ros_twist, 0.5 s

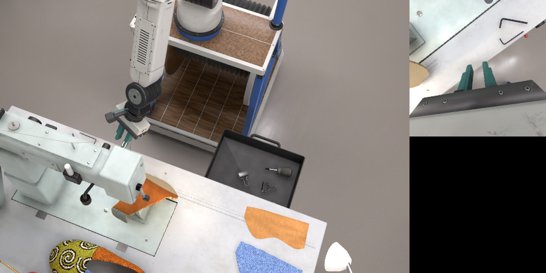R 765 -86 158, 36 -24 -90, -41 -91 8, 23. Camera 1322 344 1499, -44 -13 -89, -36 93 5

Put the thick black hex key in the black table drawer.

twist: {linear: {x: 0.079, y: -0.192, z: 0.003}, angular: {x: 0.13, y: -0.15, z: -0.63}}
gripper: {position: 0.023}
